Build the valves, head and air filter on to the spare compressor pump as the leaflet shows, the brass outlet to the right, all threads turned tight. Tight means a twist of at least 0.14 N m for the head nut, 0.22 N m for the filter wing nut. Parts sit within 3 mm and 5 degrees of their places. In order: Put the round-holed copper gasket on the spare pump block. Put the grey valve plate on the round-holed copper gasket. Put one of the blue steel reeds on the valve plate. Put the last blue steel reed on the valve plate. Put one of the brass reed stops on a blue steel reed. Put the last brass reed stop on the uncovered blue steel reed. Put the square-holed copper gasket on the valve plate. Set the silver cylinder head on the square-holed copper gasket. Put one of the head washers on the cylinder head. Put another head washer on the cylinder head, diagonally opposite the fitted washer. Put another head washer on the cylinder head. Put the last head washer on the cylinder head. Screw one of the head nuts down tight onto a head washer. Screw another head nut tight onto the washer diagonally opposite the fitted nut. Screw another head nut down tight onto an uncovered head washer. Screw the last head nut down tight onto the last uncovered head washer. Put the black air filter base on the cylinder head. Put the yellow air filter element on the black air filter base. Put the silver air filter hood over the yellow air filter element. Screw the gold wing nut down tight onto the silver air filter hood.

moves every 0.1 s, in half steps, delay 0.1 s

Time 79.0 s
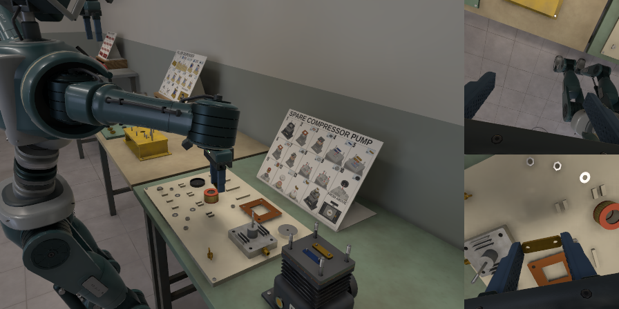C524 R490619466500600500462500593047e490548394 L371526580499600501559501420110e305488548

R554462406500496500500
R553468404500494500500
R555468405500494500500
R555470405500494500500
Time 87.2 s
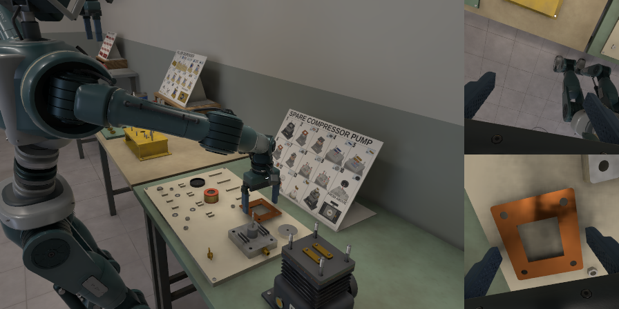C524 R522647482500600501414501449105e492561419 L371526580499600501559501420110e305488548

R500510500
hold
R500500500
hold
R500500500500500500497
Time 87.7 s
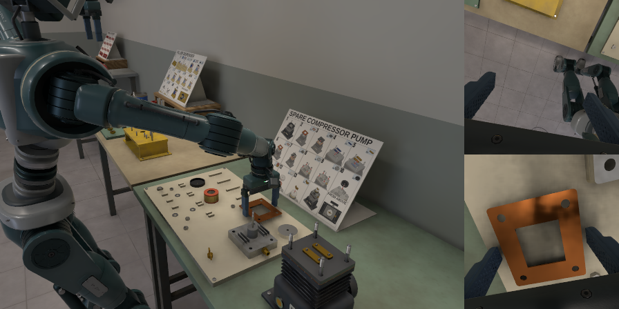C524 R522649482501600501414501449105e492562420 L371526580499600501559501420110e305488548

hold
R500500500500500500497
hold
R500500500500500500497
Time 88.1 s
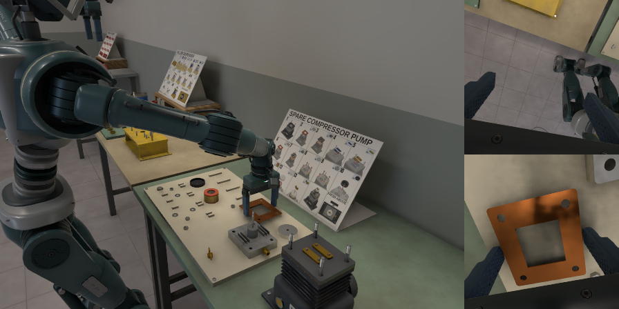C524 R522649482501600501414501449099e492562420 L371526580499600501559501420110e305488548

hold
R500500500500500500497
hold
R500496500
R500478500
R500454500500500500497
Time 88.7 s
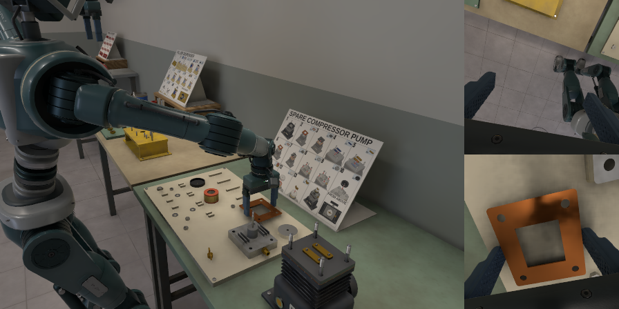C524 R522649482501600501414501449096e492562420 L371526580499600501559501420110e305488548

R500424500
R500402496
R503390486
R505392473e504446459
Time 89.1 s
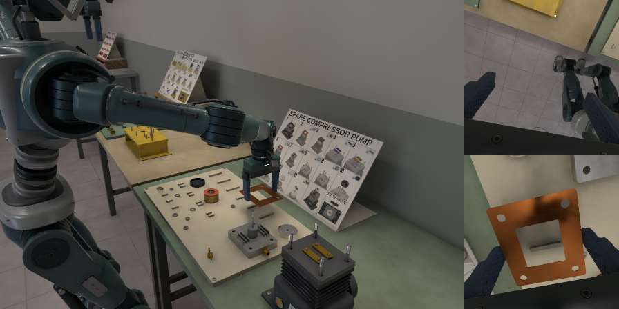C524 R522632481501600501414501449096e493555416 L371526580499600501559501420110e305488548

R508400459e498450452
R509406444e492458442
R514418426e486466432
R517434412e479474423
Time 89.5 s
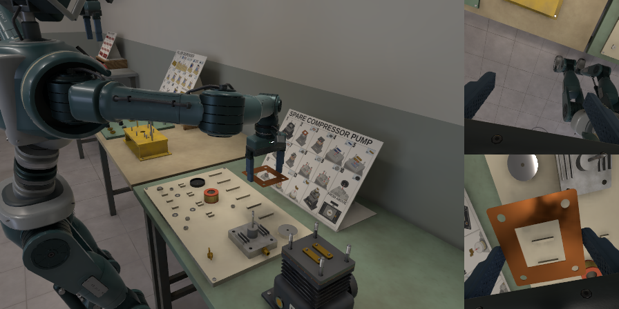C524 R524612472501600501414501449096e493545405 L371526580499600501559501420110e305488548

R518448403
R519458399
R520468395
R520472393
